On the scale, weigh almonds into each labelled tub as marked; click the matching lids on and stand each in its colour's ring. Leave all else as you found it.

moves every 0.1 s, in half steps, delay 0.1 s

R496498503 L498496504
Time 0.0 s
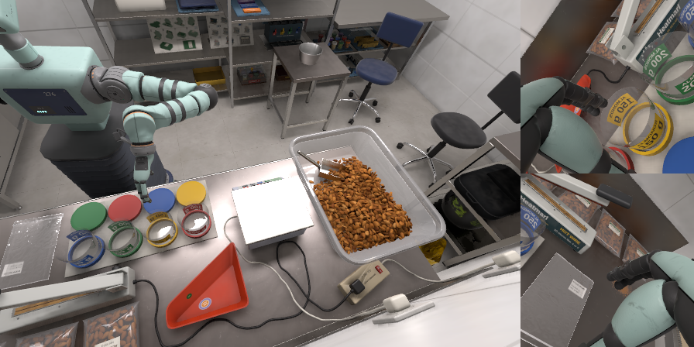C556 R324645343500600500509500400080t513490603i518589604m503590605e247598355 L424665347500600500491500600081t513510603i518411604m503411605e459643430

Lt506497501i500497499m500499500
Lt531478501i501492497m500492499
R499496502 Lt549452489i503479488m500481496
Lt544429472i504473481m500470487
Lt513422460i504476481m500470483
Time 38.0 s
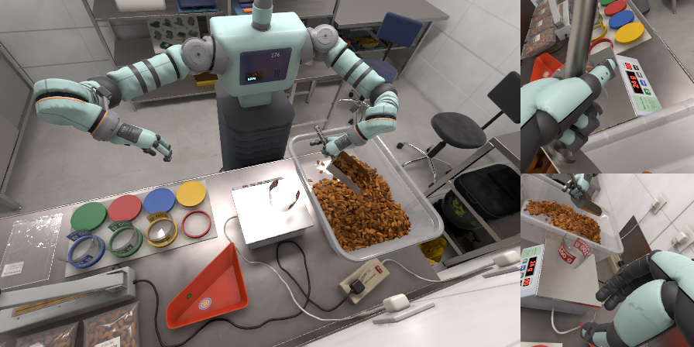C556 R446618342515598516597490476024t513521604i517558605m504558606e395616395 L565651375495595532585487551000t558423568i519462548m505464547e622632431

hold
hold
hold
hold
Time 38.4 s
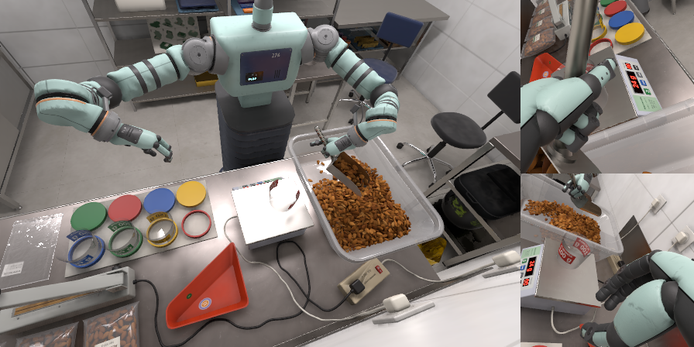C556 R446618342514598516597490476024t513521604i517558605m504558606e395616395 L565652375495594533585487551000t558423568i519462548m505464547e622632430

L503496504
L501500503494500494500
L498510504484500483500
L497518505480500474500e497510501
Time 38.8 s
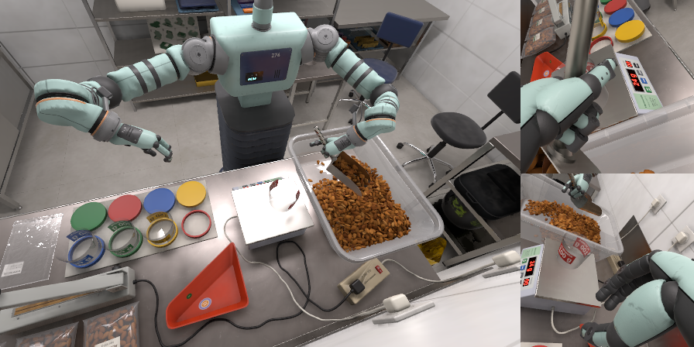C556 R446618341514598516597490476024t513521604i517558605m504558606e395616395 L565652375498595530585486551000t558423568i519462548m505464547e622632431

L496520507478500473500
L496520507477500472500
L496520507477500472500
L497520505477500472500
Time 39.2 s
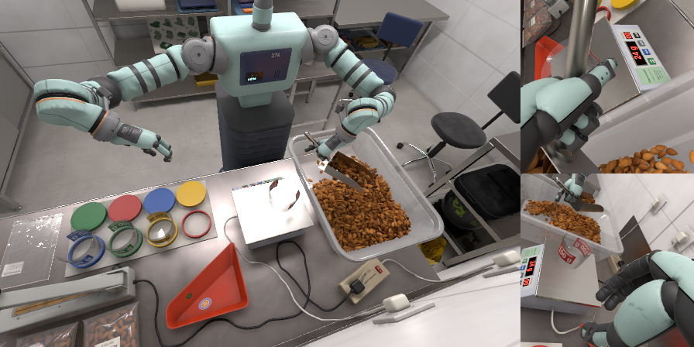C556 R446618342514598516597490476024t513521604i517558605m504558606e395616395 L564658375518597514581477554000t558423568i519462548m505464547e622634431

L497520505477500472500
L486516506481500476500
L465510506484500483500
L442504507490500488500
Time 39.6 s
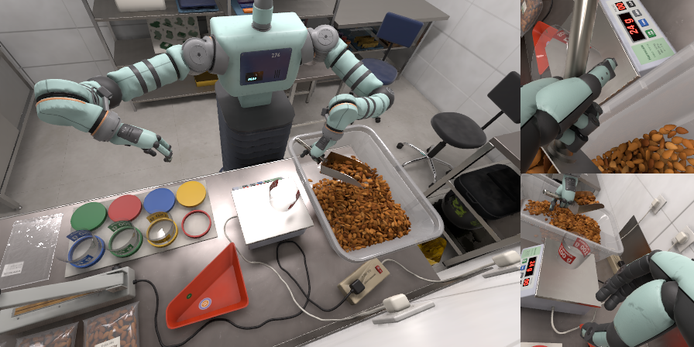C556 R446618342514598516597490476024t513521604i517558605m504558606e395616395 L562663375536593500576471558000t558423568i519462548m505464547e621635431

L419498507e451498451
L408494507e440500447
L405494508
L405494508
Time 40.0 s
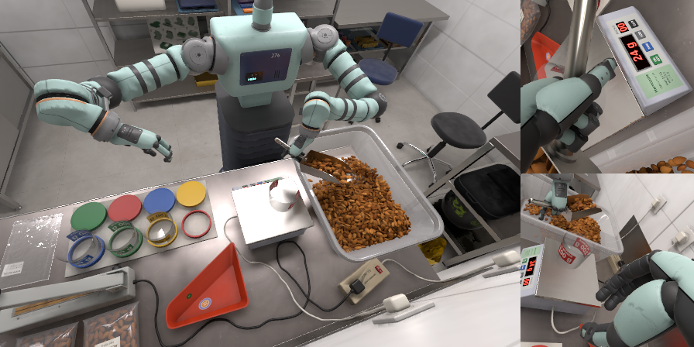C556 R446618341514598516597490476024t513521604i517558605m504558606e395616395 L544663376540592498574469559000t558423568i519462548m505464547e611635421

L408494507
L408494507e426492460
L408494507e420496467
L408494507e418494470
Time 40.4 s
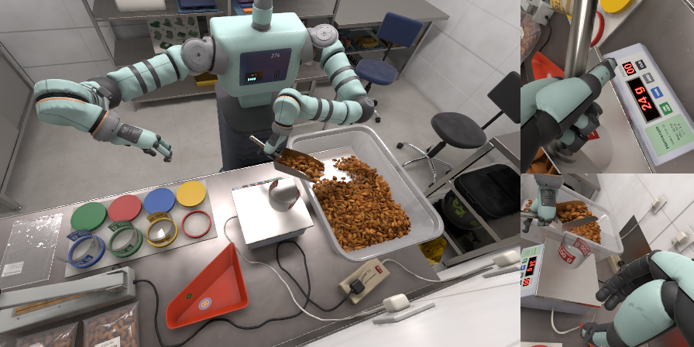C556 R446618342514598516597490476024t513521604i517558605m504558606e395616395 L523663377540592498574469559000t558423568i519462548m505464547e595631411

L407492509e420490475
L414492508500500504500e425494483
L429490505502500508500
L455488503509502514500
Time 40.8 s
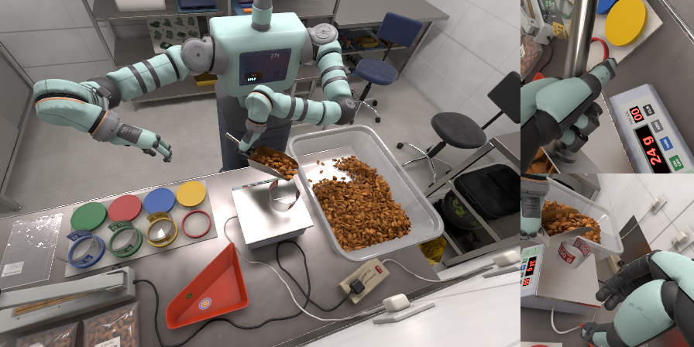C556 R446618342514598516597490476024t513521604i517558605m504558606e395616395 L503662378538592499575469559000t558423568i519462548m505464547e577629405

L483482502515502524500
L501484503515500524500
L505490503
hold
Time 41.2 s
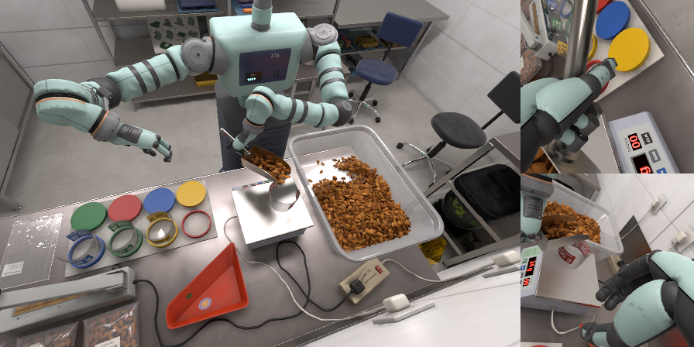C556 R446618342514598516597490476024t513521604i517558605m504558606e395616395 L499660378525596508579474556000t558423568i519462548m505464547e575632405

hold
hold
hold
L504496502500500500500
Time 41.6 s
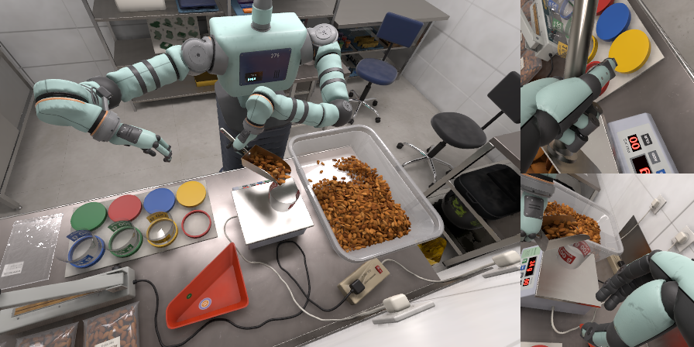C556 R446618342515598516597489476024t513521604i517558605m504558606e395616395 L499660378525596508579475556000t558423568i519462548m505464547e575632405

L507496504
L506496506
hold
hold
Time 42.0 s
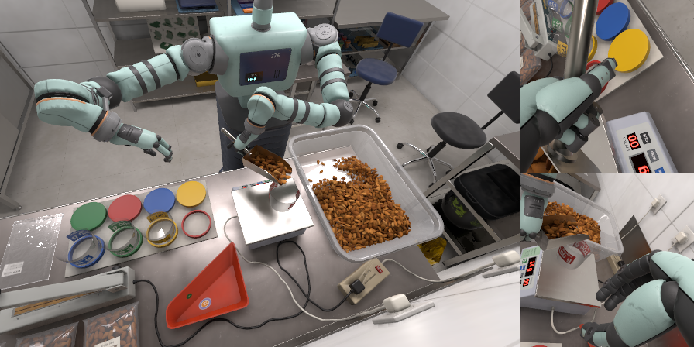C556 R446618342514598516597490477024t513521604i517558605m504558606e395616395 L500660379525596509579475556000t558423568i519462548m505464547e576632406

hold
L503484499506500510500
L507472495515500519500
L511470492517502523500
L509470491517502523500
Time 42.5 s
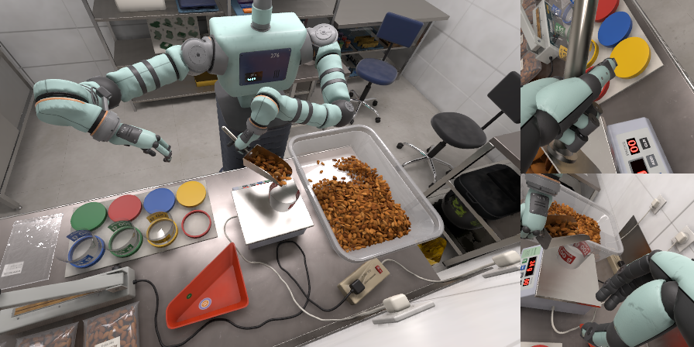C556 R446618342515598516597490476024t513521604i517558605m504558606e395616395 L500657378518597514581477554000t558423568i519462548m505464547e577633406

L508470493517500523500e517494502
L506470494516500522500e515494501
L506470494516500522500e510504503
L507474495516500522500e507510504
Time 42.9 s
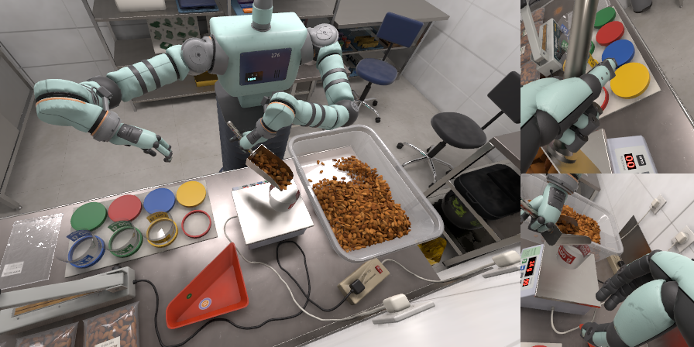C556 R446618342514598516597490476024t513521604i517558605m504558606e395616395 L501652376501596527585485551000t558423568i519462548m505464547e581633407

L503482499509500514500
L494492508
L482496517e496488495
L482496517e501478494
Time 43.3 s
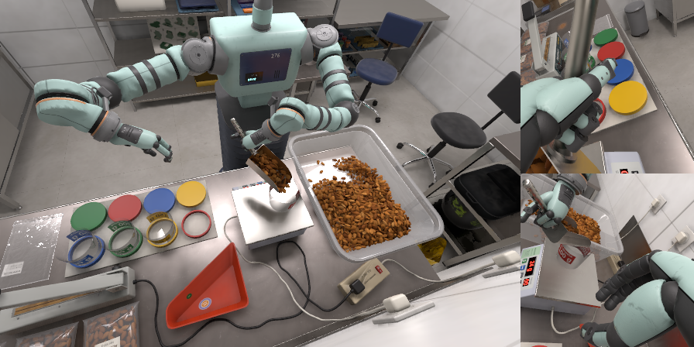C556 R446618341514598516597490476024t513521604i517558605m504558606e395616395 L501648375490593535586490550000t558423568i519462548m505464546e582635407

L518496492e514484499
L547496471500500500500
L514496496
L469496529m499498498
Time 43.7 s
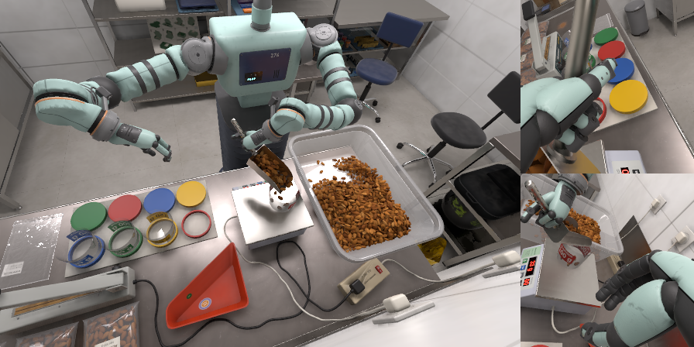C556 R446618342515598516597489476024t513521604i517558605m504558606e395616395 L502648374491593535586490550000t558423568i519462548m505464546e585632407

L491496509
L532496478
L510496498
L464496533
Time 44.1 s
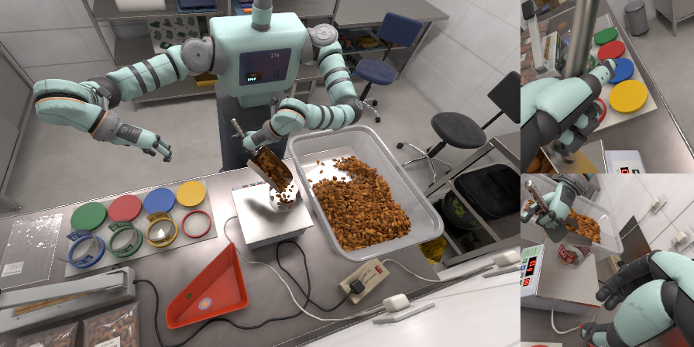C556 R446618342515598516597489476024t513521604i517558605m504558606e395616395 L502648374491593535586490550000t558423568i519462548m504464546e585631407

L462496532m500498498
L484496517
hold
hold
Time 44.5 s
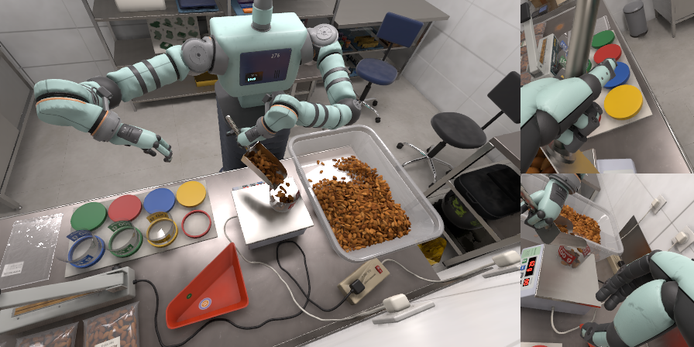C556 R446618342515598516597490477024t513521604i517558605m504558606e395616395 L497649379491593535586490550000t558423568i519462548m504463546e582631406

hold
hold
hold
hold
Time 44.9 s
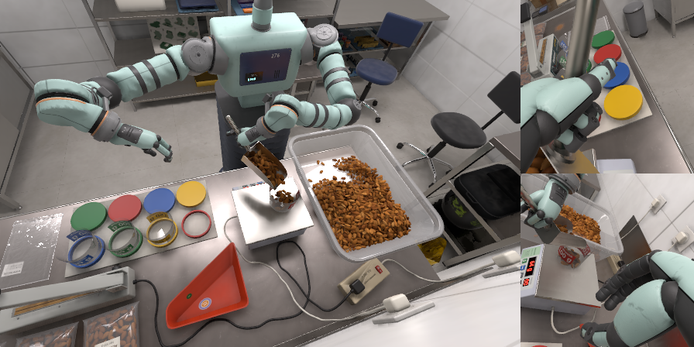C556 R446618342514598516597490476024t513521604i517558605m504558606e395616395 L497649378490593535586490550000t558423568i519462548m504463546e582631407

hold
hold
hold
L535496478
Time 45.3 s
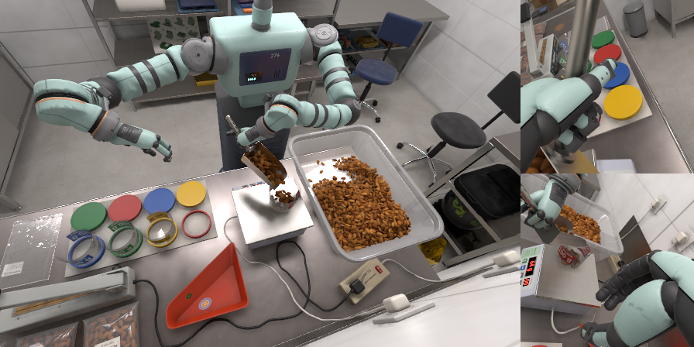C556 R446618342515598516597490476024t513521604i517558605m504558606e395616395 L497649379491593535586490550000t558423568i519462548m504463546e582631406

L555494461
L514494494
L468496530e477506497
L492496511e489506499
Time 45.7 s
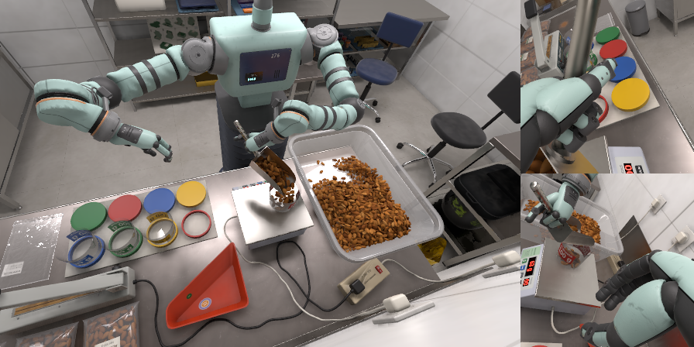C556 R446618341514598516597490476024t513521604i517558605m504558606e395616395 L502648374490593535586490550000t558423568i519462548m504463546e585631407

L532496478
L508496498
L464496533
L464496533
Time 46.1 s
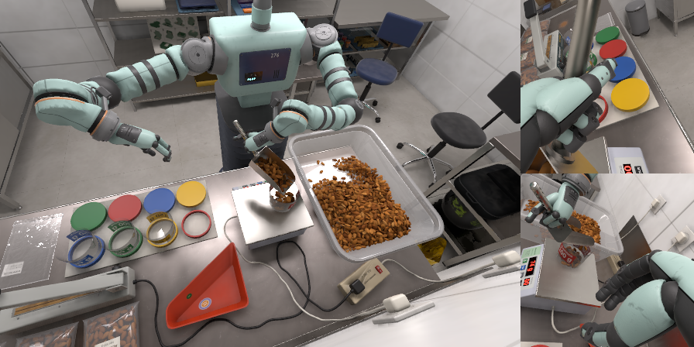C556 R446618342515598516597490476024t513521604i517558605m504558606e395616395 L502648375490593535586490550000t558423568i519462548m504463546e584632407

L484496517
hold
hold
hold
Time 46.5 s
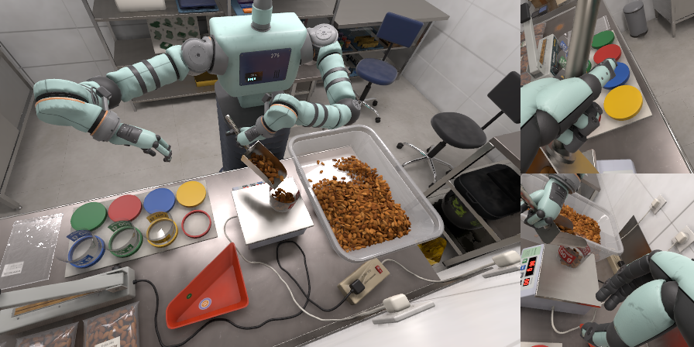C556 R446618342515598516597489476024t513521604i517558605m504558606e395616395 L496648379491593535586490550000t558423568i519462548m504463546e582631406

hold
hold
L532496478
L555496461
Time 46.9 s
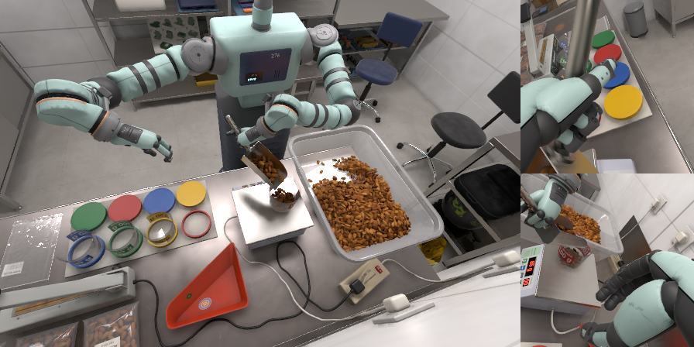C556 R446618341514598516597490476024t513521604i517558605m504558606e395616395 L497648378490593535586490550000t558423568i519462548m504463546e582631407

L514496494
L462496534
L461496536
L483496518
